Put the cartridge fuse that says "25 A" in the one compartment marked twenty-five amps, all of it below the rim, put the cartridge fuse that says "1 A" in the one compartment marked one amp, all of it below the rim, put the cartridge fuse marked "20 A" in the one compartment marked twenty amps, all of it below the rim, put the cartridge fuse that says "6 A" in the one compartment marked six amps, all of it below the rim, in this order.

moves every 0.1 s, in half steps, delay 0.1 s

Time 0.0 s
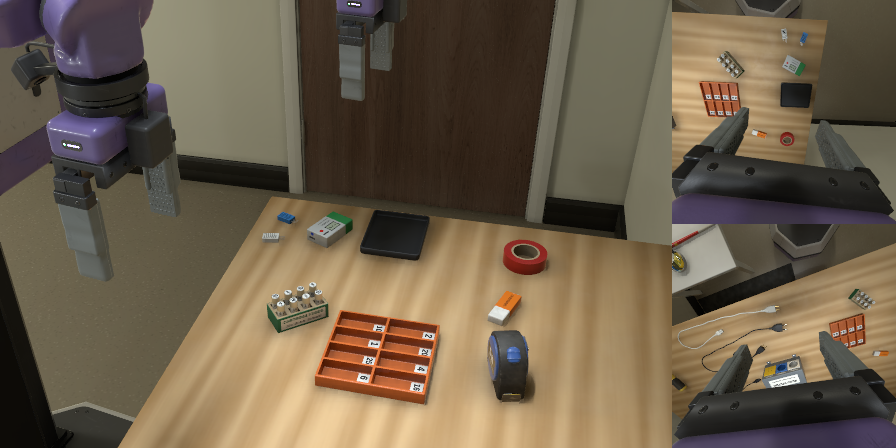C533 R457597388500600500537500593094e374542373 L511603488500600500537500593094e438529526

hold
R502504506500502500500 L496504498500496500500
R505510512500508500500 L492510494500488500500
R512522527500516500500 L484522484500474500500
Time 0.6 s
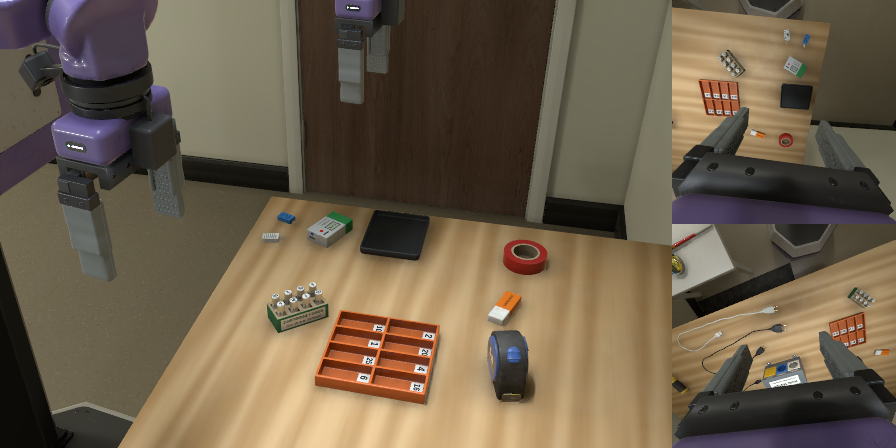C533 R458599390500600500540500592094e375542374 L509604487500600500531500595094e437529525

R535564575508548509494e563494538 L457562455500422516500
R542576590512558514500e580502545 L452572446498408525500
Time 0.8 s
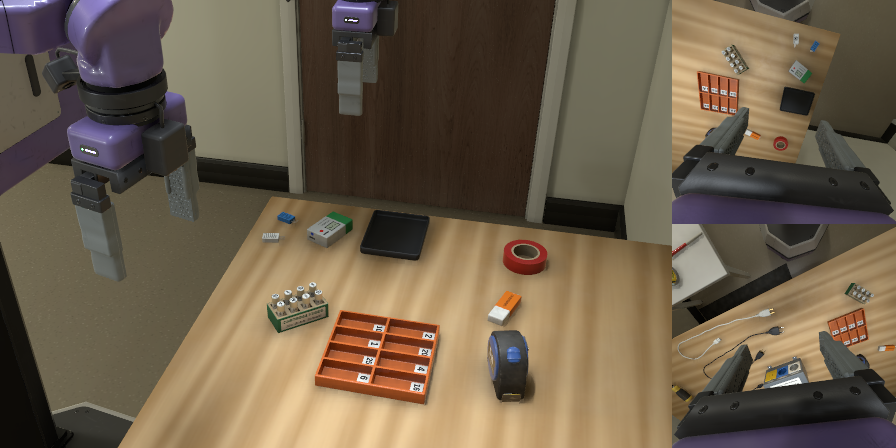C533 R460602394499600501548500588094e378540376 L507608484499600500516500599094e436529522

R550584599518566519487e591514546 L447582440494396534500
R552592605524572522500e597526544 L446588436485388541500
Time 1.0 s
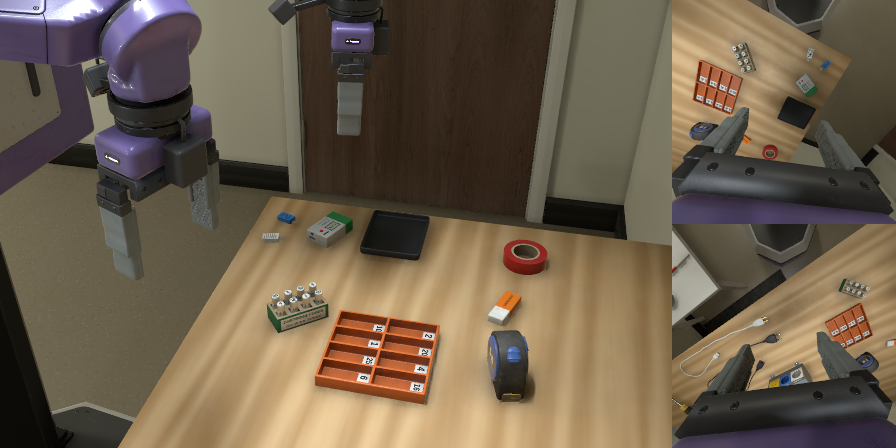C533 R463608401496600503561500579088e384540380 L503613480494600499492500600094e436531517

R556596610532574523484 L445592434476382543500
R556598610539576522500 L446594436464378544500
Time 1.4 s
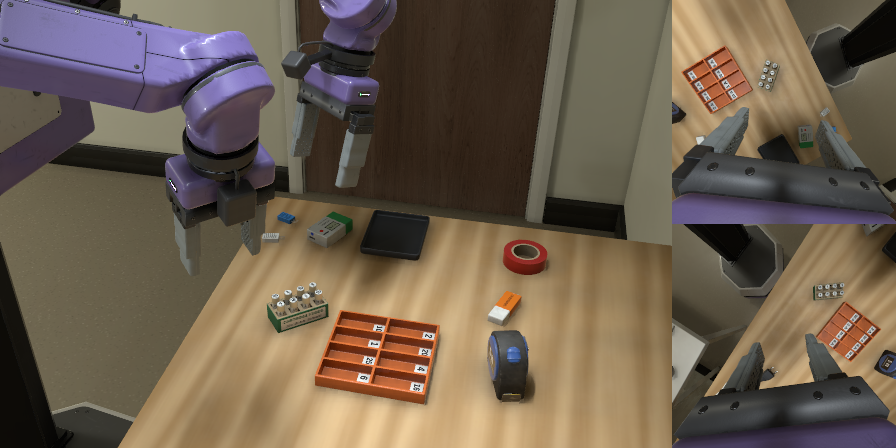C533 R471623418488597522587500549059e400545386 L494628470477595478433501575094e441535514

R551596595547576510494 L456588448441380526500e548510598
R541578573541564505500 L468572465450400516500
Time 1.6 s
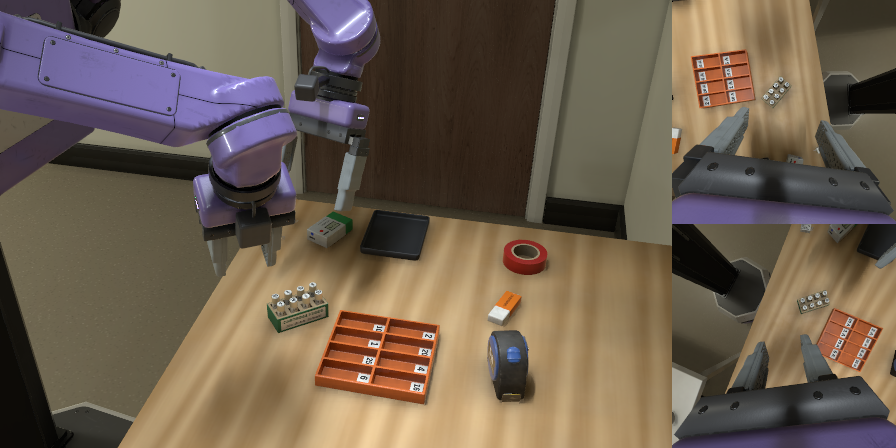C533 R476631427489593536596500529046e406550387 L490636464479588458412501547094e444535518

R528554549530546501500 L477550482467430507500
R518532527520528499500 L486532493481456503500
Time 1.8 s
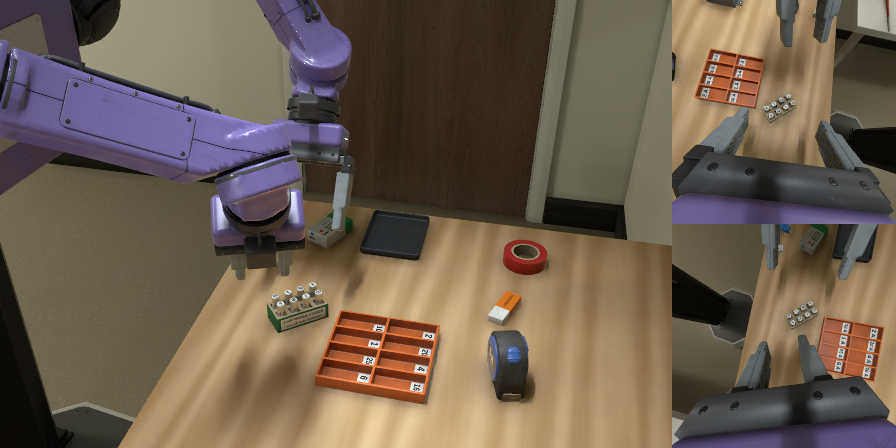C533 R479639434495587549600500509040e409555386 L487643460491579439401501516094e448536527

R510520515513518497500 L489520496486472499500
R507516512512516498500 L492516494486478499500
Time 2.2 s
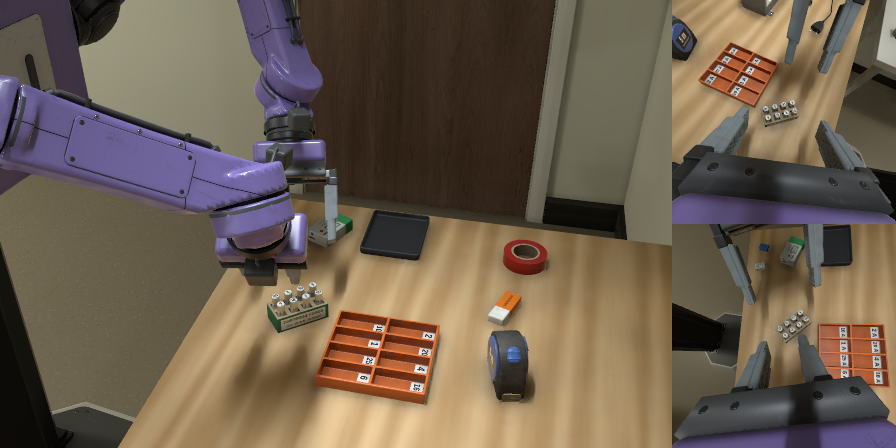C533 R482643437503582557600500495040e409559384 L485647459504572431400501495094e455542540

R507516512507514499500e500518487 L486518493490482501500
R507516512508514501500e500518487 L494514502492480499500
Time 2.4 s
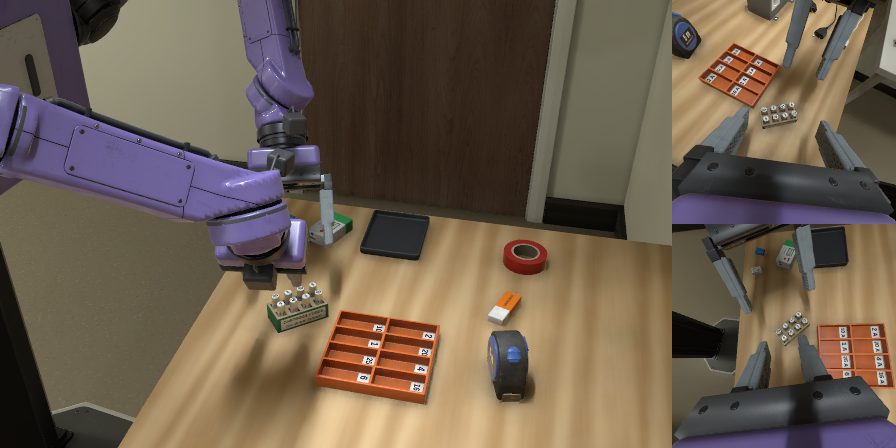C533 R482645438505581559600500491040e409560383 L484649457508569428401500489094e460549550

R509520514510516499500 L505516509489474496500
R507524512513520497500 L507520505484464493500
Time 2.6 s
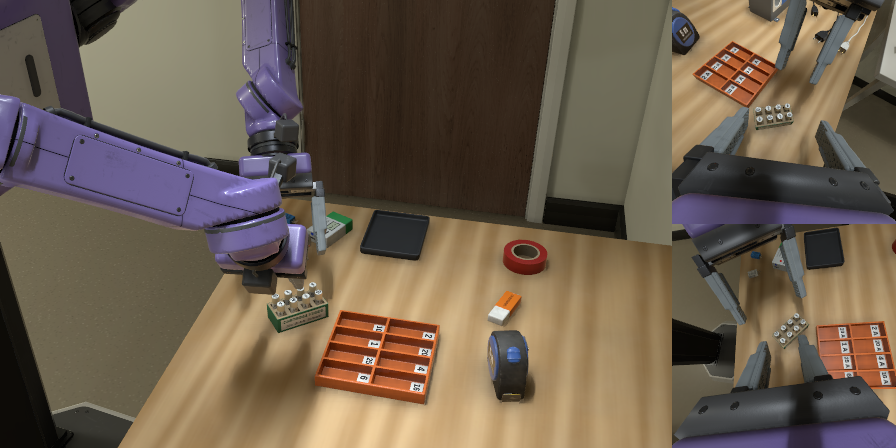C533 R483646439508580560599500487040e409561382 L482651457510568427401499485094e465565565

R507530512517524496500 L503528500478458492500
R505532509517524496500 L506524500477456491500
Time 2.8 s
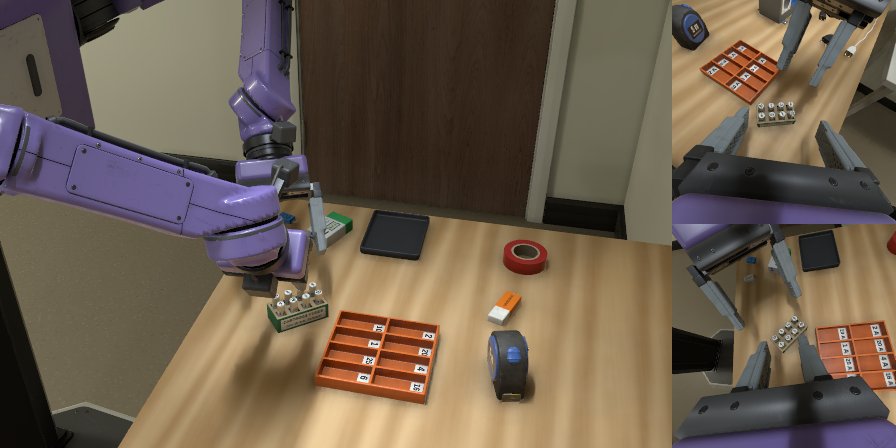C533 R484648441511578562598500482040e410563381 L482652457517565426403500477094e465579572

R504526505515520496500 L504520502479462491500
R501518502510514497500 L503512500485474494500
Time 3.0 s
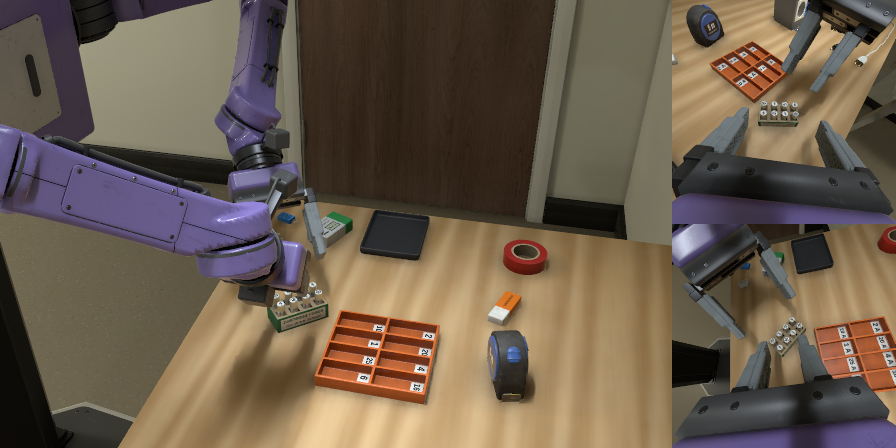C533 R484651442516574565597500476040e409566379 L483655457528561426406500465094e464590576

R502510499
L499502498
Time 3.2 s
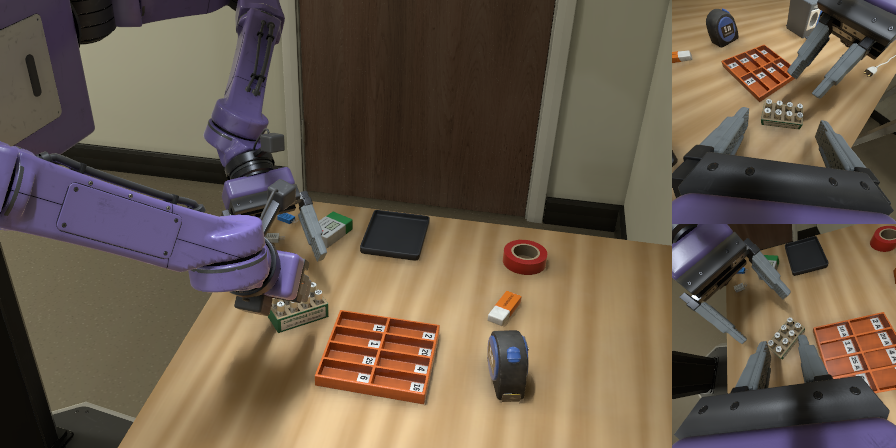C533 R485652442520572567596500471040e408567377 L483656458536556426410500456094e464596577

hold
L500500500499500498500
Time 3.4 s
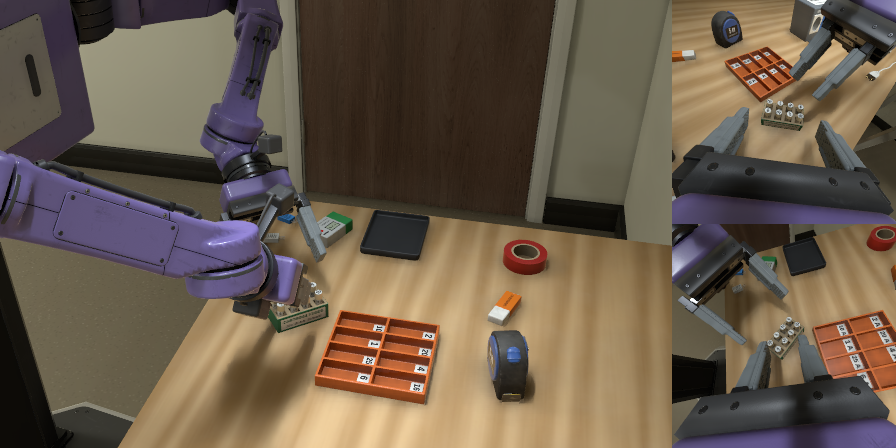C533 R485653442521571567595500470040e408568377 L483656457538555426411500455094e463598577

hold
L499500498
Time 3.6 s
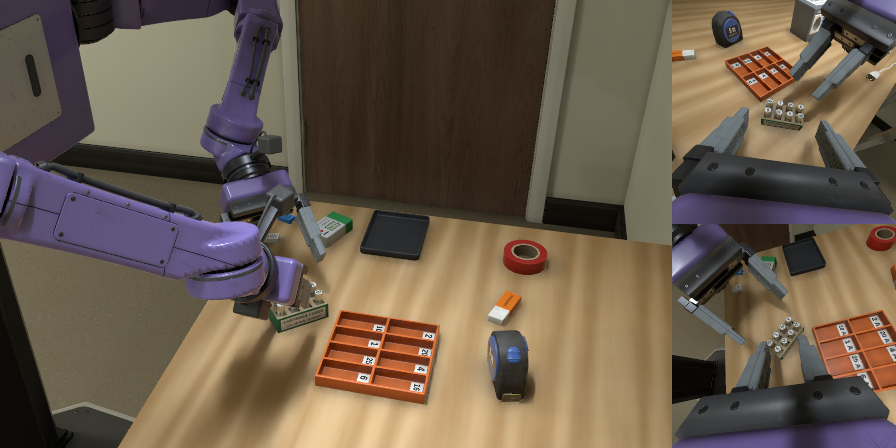C533 R485653442522571567595500470040e408568377 L483657458538555426411500454094e463598577

hold
hold
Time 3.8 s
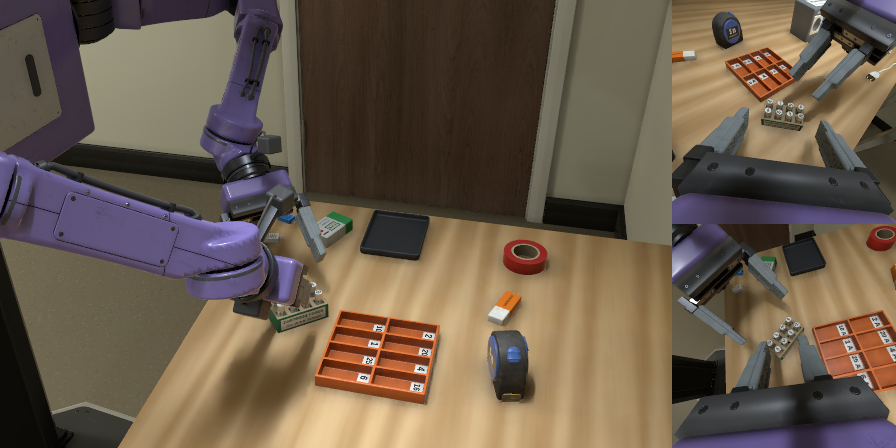C533 R485653442522571567595500470040e408568377 L483657457538554425411500454094e463598577

R496500508500500500477 L500508497
R493500516 L503516495
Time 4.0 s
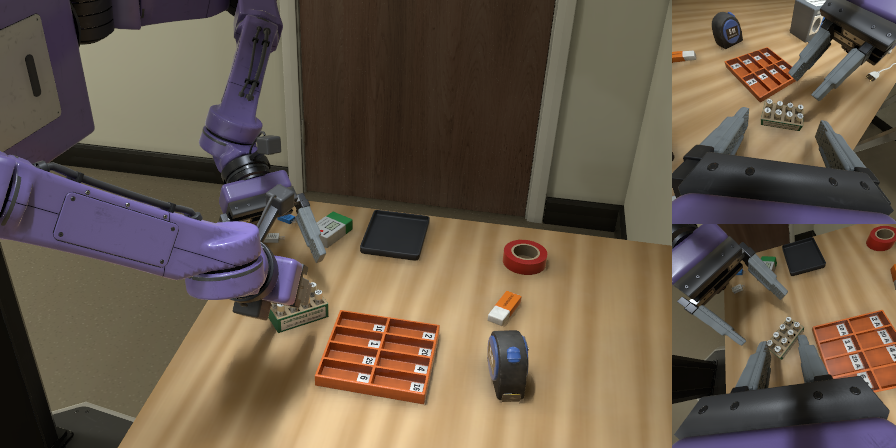C533 R485653442522571567595500470040e408568377 L483657457538554425411500454094e463598577

R489504527 L505530491
R487508534 L507538486
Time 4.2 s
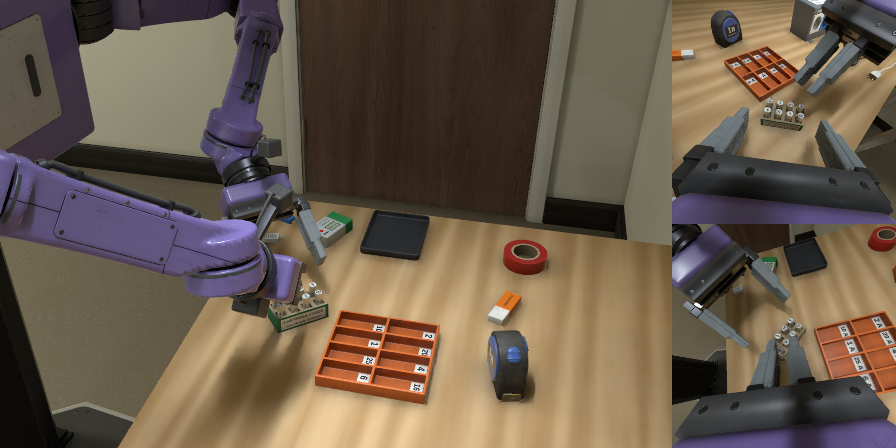C533 R484653443522571567595500470017e408568377 L483658457538554425411500455094e464599577

R484512540 L508544485
R483512538500502500500 L507542486
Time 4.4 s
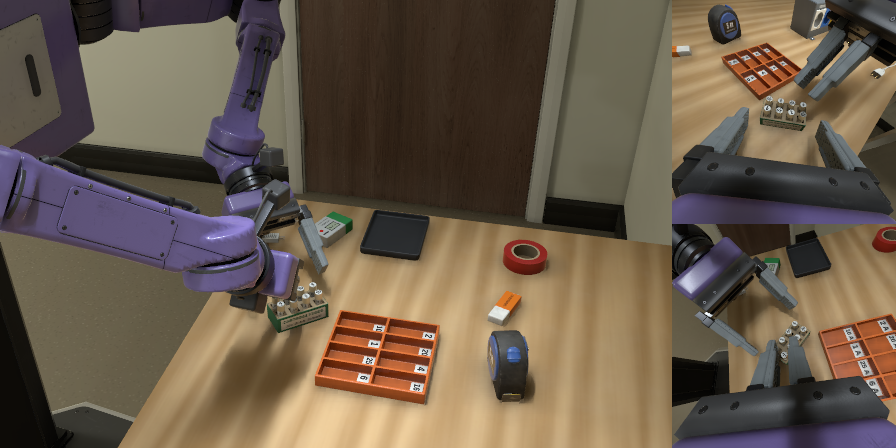C533 R483654446521571567595500470017e409568378 L484661456538554425411500455094e464600575

R488510529 L505534491
R491506521 L502522493
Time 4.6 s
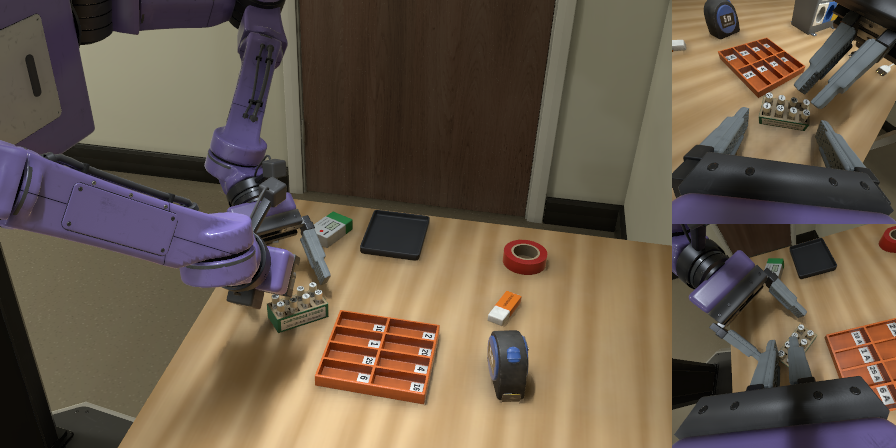C533 R482655449522571567595500469017e410567379 L485665455538554425411500455094e465602574

hold
R497502505
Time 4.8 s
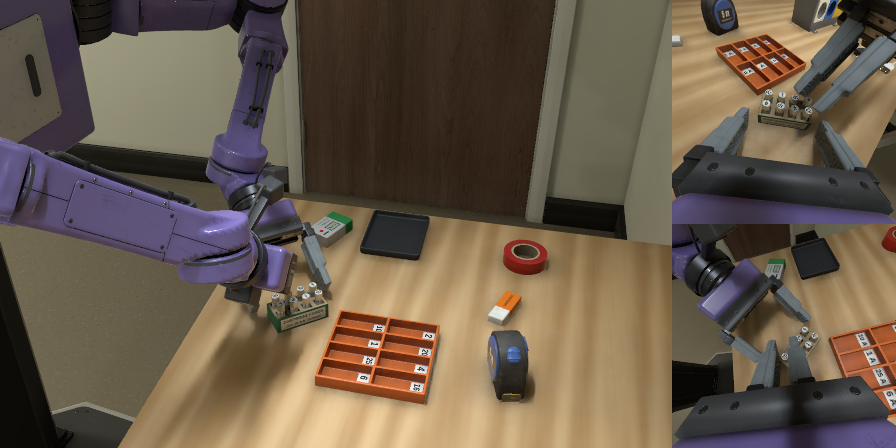C533 R481655451522571567595500469017e410567379 L485667454538554425411500455094e465604572

hold
L500500500500500500460
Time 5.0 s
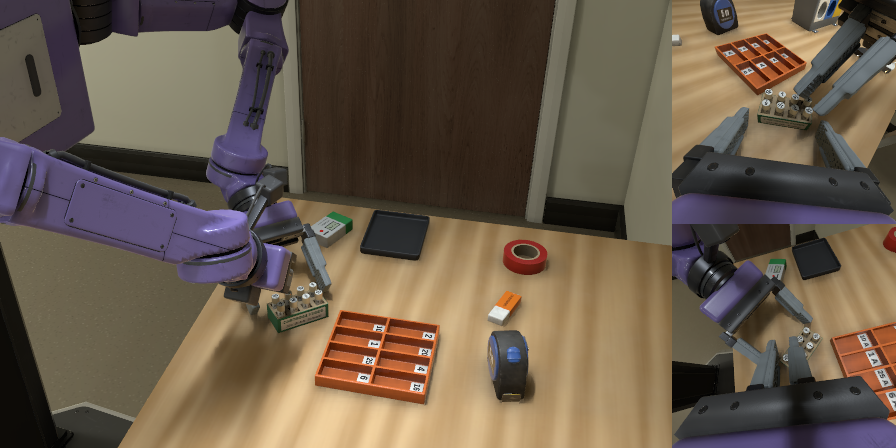C533 R481656451522571567595500469017e410567379 L485667454538554425411500455094e465604572

L500500500500500500460
L500500500500500500460
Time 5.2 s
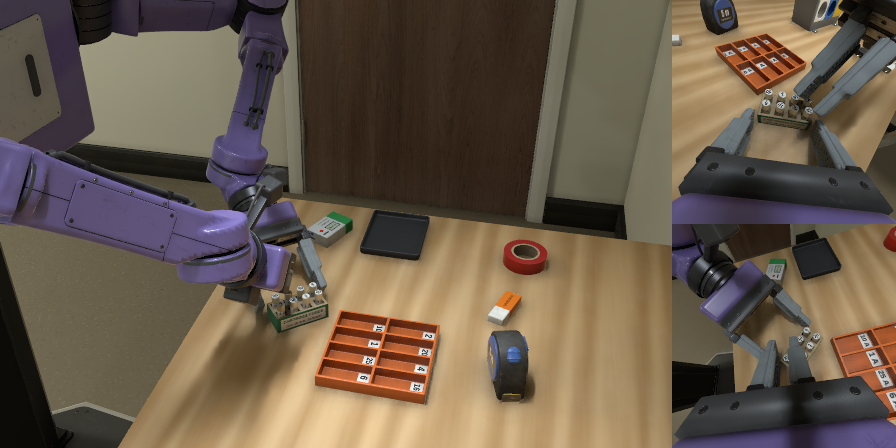C533 R481656451522571567595500469017e410567379 L485667454538554425411500455072e465604572

L500500500500500500490
L500500500500500500490
L500500500500500500490
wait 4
R499510498
R499520498
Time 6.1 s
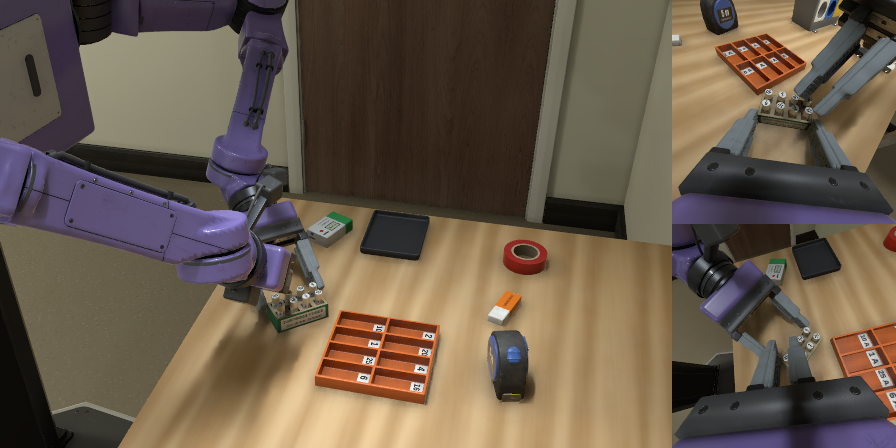C533 R481656451522571567595500469017e410567379 L485667454538554425411500455072e465604572

R499526498
R500522500
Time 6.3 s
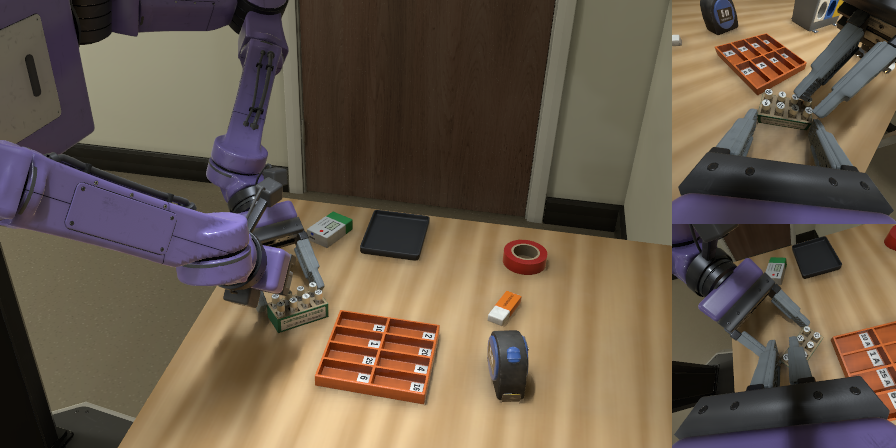C533 R481657451522571567595500469017e410568379 L485667454538554425411500455072e465604572

hold
R500506500
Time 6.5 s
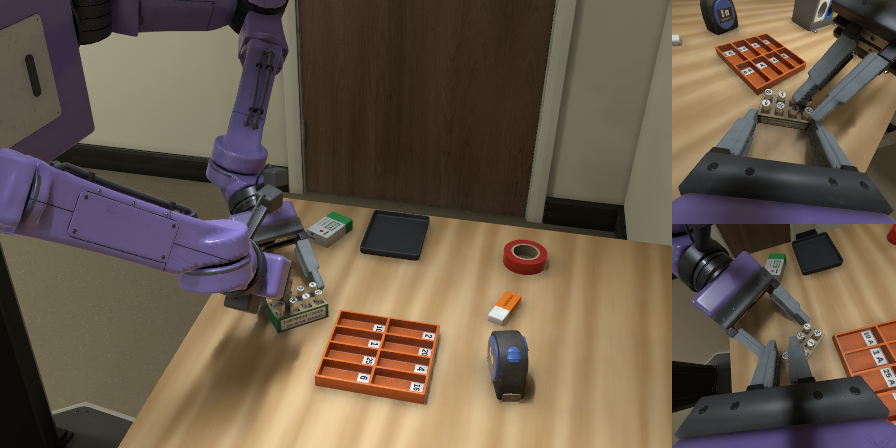C533 R481659451522571567595500469017e411570379 L485667454538554425411500455072e465604572

hold
R500500500500500500483
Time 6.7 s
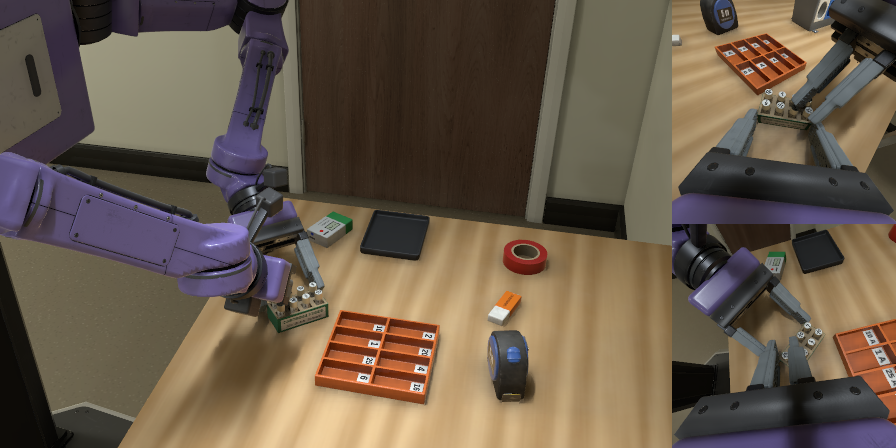C533 R481660451522571567595500469017e411570379 L485667454538554425411500455072e465604572

hold
hold
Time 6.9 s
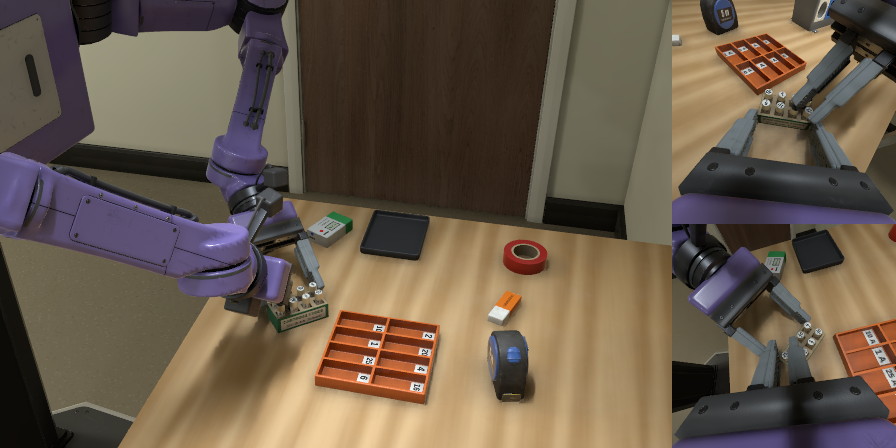C533 R481660451522571567595500469009e411570379 L485667454538554425411500455072e465604572

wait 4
Re506488513
Re509474526
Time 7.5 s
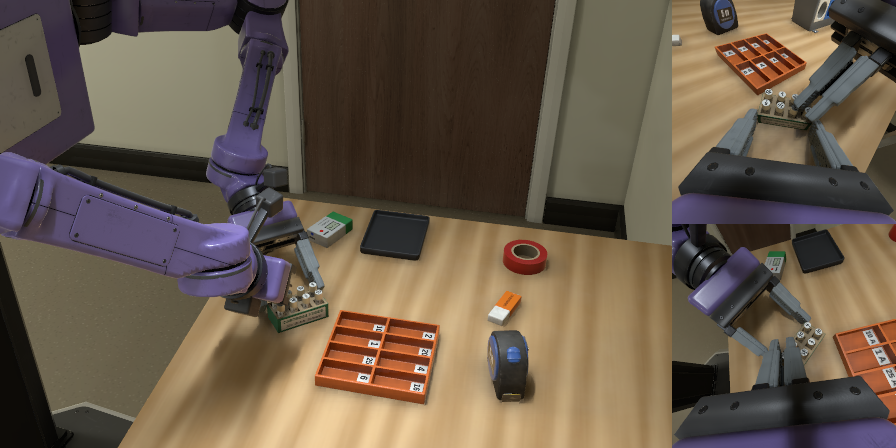C533 R481660451522571567595500469009e411570379 L485667454538554425411500455072e465604572

Re512466537
Re514464541
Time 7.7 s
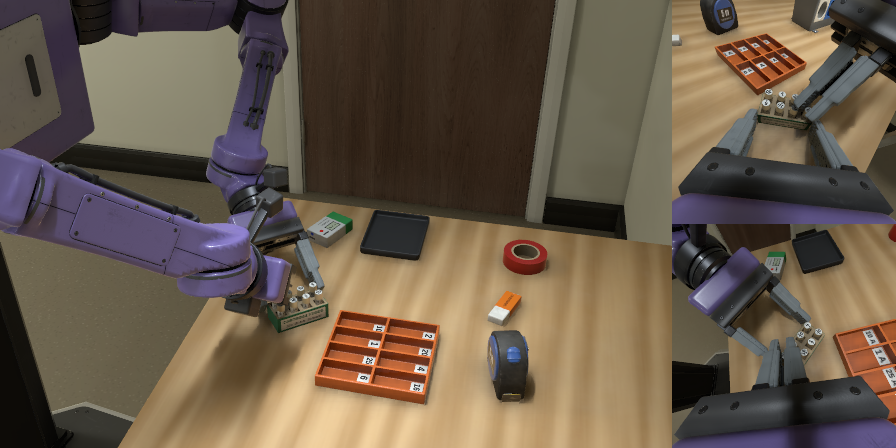C533 R481660451522571567595500469009e412569381 L485667454538554425411500455072e465604572

Re513466544
R500498500e509468539
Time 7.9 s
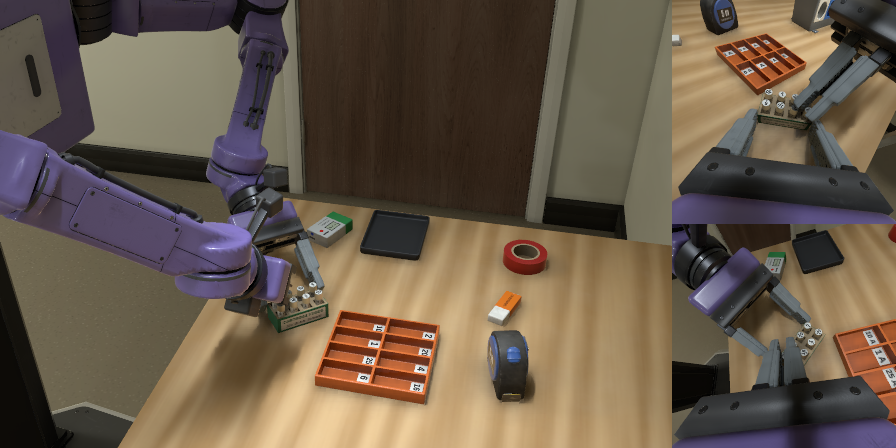C533 R481660451522571567595500469009e413566384 L485667454538554425411500455072e465604572

R500490500e503474526
R500478500e496472517
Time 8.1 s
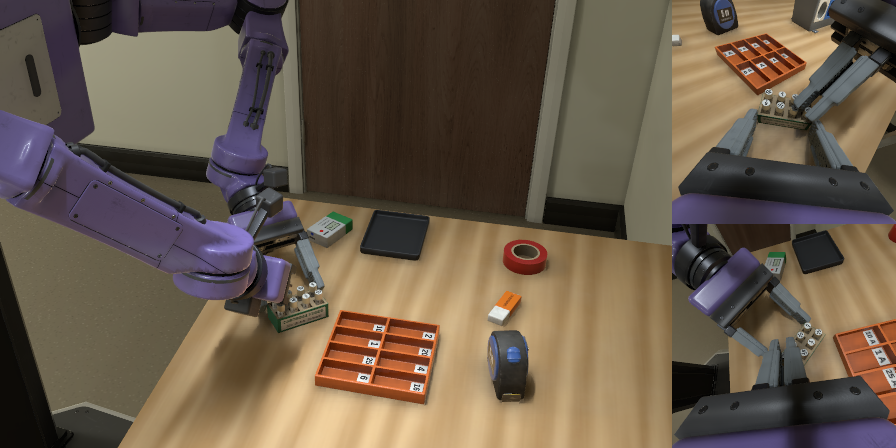C533 R481660451522571567595500469009e414563387 L485667454538554425411500455072e465604572

R500464500
R500452500
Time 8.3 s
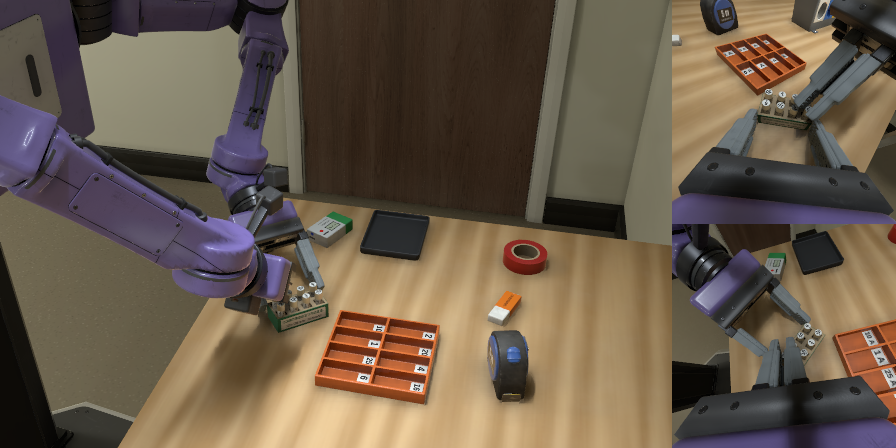C533 R481659451522571567595500469009e414561389 L485667454538554425411500455072e465604572

R500448497502502499500 L498500501
R503450495504510499500
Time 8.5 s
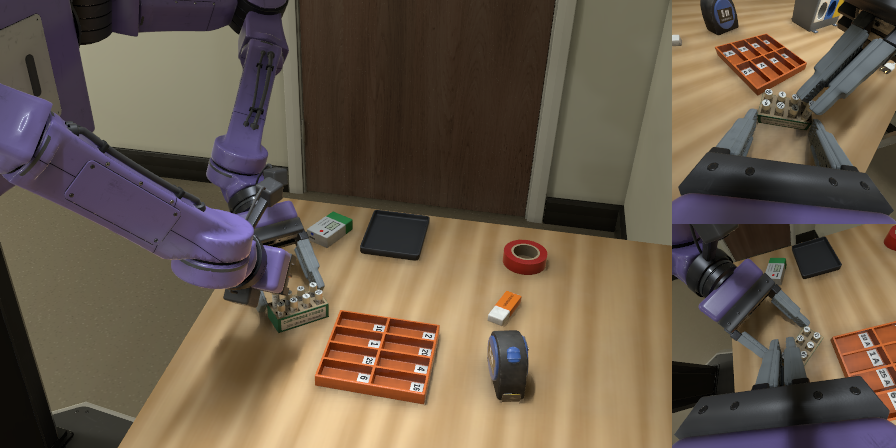C533 R481655451522571567595500469009e413558389 L485667454538554425411500454072e465604572

R511460488509522498500
R518470485513534494500
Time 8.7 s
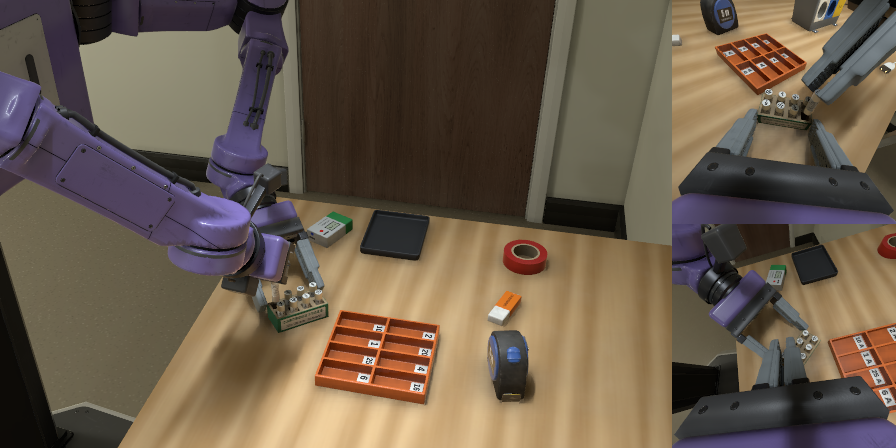C533 R481651451524570567594500467009e411556389 L485667454538554425411500455072e465604572

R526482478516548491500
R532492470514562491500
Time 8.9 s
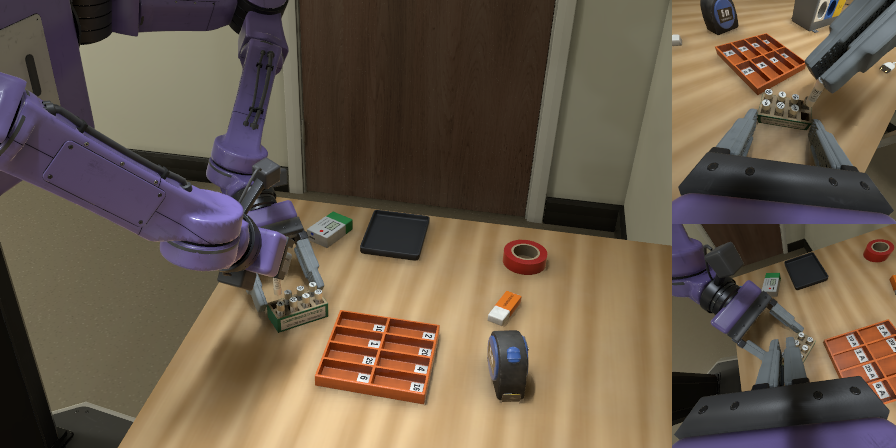C533 R482648450530568567591500460009e409555387 L485667454538554425411500455072e465604572

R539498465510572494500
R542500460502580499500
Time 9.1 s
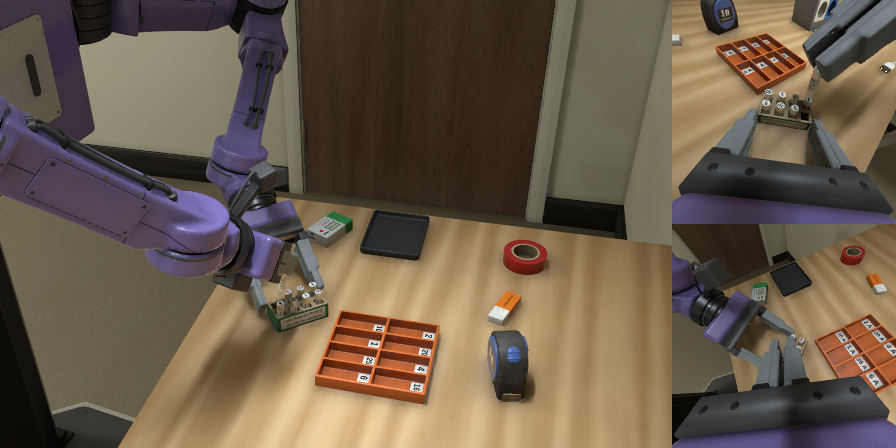C533 R485647448542564565584500446009e406557381 L485667454538554425411500455072e465604572

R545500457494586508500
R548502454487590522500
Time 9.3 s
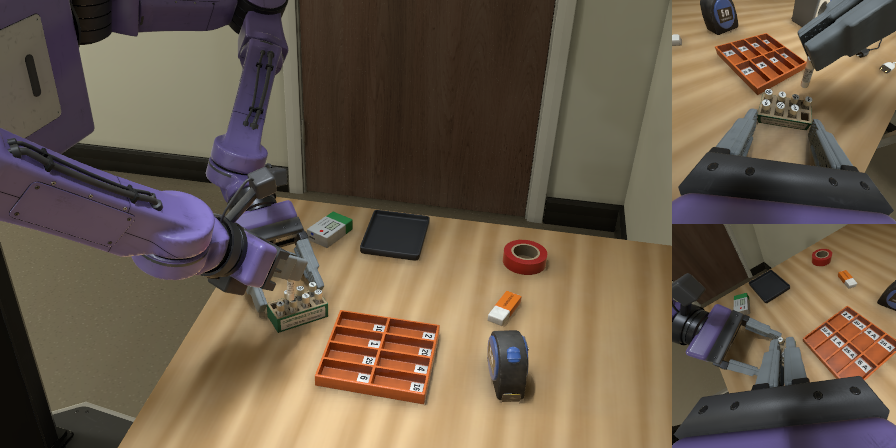C533 R488647445555562555571500429009e404562376 L485667454538554425411500455072e465604572

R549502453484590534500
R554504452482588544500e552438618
